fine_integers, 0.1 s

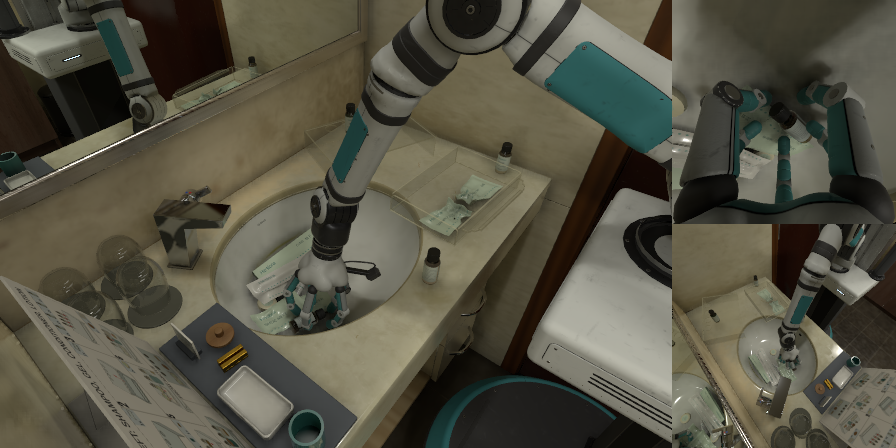R 544 208 683, -1 30 -95, 30 91 28, 60, tips 0 -36 146, 36 -12 146, 23 31 147, -23 31 147, -37 -12 147. Base. Camera 149 565 1416, 50 -54 -68, -76 -65 -4
54366,20815,68331,-4683,-30152,-4622,5953,0,-3632,14586,3604,-1193,14624,2288,3069,14657,-2278,3128,14652,-3675,-1201,14650,0,0,0

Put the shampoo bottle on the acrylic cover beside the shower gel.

54318,20845,67755,-4688,-30158,-4640,6064,0,-3900,14698,3628,-1214,14631,2302,3073,14651,-2276,3143,14646,-3618,-1179,14636,-19,15,2
